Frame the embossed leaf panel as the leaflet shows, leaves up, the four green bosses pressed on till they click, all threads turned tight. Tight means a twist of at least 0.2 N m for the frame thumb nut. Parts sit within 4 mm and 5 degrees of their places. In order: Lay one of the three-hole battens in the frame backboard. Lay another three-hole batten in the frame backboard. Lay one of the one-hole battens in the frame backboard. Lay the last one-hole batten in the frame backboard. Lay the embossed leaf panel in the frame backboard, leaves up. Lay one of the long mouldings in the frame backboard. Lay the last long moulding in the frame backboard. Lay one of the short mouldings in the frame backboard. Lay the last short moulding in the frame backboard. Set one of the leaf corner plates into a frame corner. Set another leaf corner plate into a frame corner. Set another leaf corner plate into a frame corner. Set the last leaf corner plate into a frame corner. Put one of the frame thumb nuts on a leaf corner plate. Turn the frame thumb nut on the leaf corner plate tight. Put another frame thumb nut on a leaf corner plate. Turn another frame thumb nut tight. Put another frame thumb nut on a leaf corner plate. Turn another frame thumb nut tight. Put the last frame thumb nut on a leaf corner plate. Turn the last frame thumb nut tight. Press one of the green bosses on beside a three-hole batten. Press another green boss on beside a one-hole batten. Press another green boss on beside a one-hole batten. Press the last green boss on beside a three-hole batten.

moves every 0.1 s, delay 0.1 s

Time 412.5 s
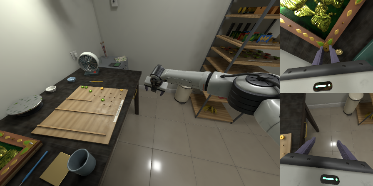C540 R526612385507585552593514466096e569536294 L292618226500600500531500405025e365545211

L500500501500552500500
L500500501500552500500
L500500501500552500500e502496498
L500500501500552500500
L500500501500552500500
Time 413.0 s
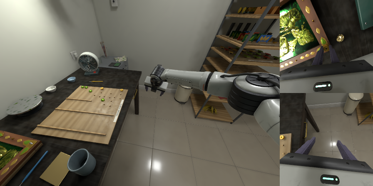C540 R526612385507585552593514466096e569536294 L292618226500600500436500423025e365544211

L500500501500552500500
L500500500500552500500
L500500500501552500500
L500500500500552500500
L500500501500552500500
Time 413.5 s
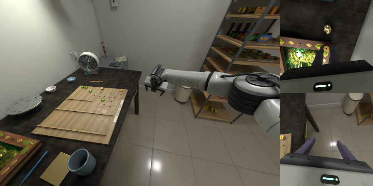C540 R526612385507585552593514466096e569536294 L292618226500600500401500512025e365545211

L500500500500552500500
L500500500500552500500
L500500500500552500500
L500500500500552500500
L500500500500548500500
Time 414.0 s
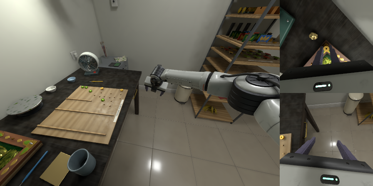C540 R526612385507585552593514466096e569536294 L292618226500600500448500586025e365545211

L500500500500529500500
L500500501500510500500
hold
hold
L500500500500500500510
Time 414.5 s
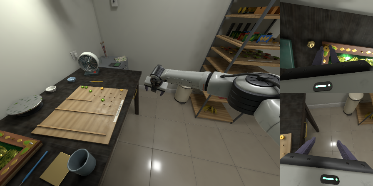C540 R526612385507585552593514466096e569536294 L292618226500600500492500600025e365545211

L500500500500500500507
hold
hold
L500500500
hold
L500500500500496500500
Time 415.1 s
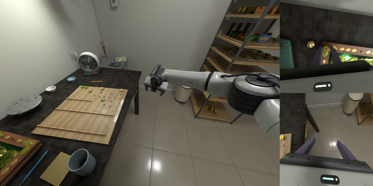C540 R526612385507585552593514466096e569536294 L292618226500600500492500600032e365545211

L500500500500478500500
L500500500500459500500
L500500500500451500500e500497500
L500500500500449500500
L500500500500449500500
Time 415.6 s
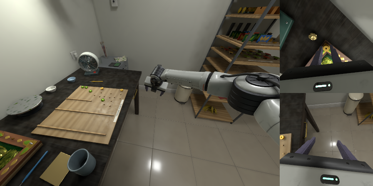C540 R526612385507585552593514466096e569536294 L292618226500600500435500576032e365544211

L500500500500449500500
L500500500500449500500
L500500500500449500500
L500500500500449500500
L500500500500449500500
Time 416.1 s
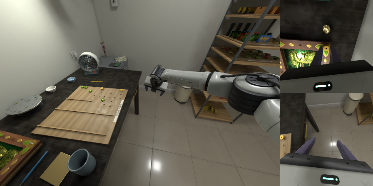C540 R526612385507585552593514466096e569536294 L292618226500600500402500478032e365545211

L500500500500450500500
L500500500500450500500
L501500500500449500500e501497498
L501500500500449500500
L500500499500449500500
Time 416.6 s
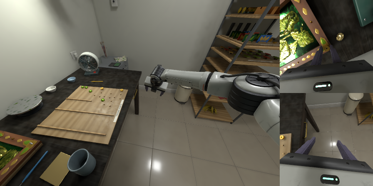C540 R526612385507585552593514466096e569536294 L292618226500600499463499407032e365544210

L500500500501449500500
L500500500501449500500
L500500500500449500500
L500500500500449500500
L500500500500450500500
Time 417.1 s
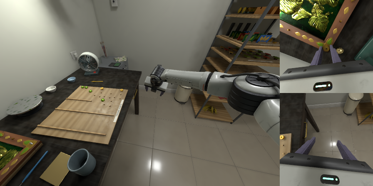C540 R526612385507585552593514466096e569536294 L292618226500600500549500413032e365545211

L500500500500450500500
L500500500500449500500
L500500500500449500500e500498500
L500500500501449500500
L500500500500449500500
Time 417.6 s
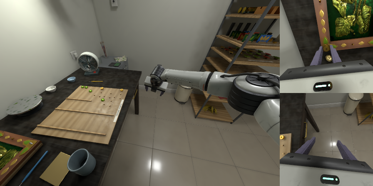C540 R526611385507585552593514466096e569536294 L292618226500600500600500502032e365544211

L500500500500449500500
L500500501500450500500
L500500500500453500468
L500500500500471500500
L500500500500490500500
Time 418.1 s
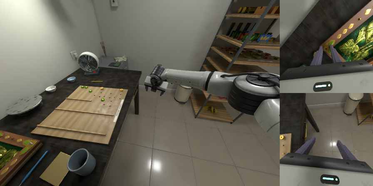C540 R526611385507585552593514466096e569536294 L292618226500600500566500575032e365545211

hold
hold
hold
L500500501500504500500
L500500501500522500500
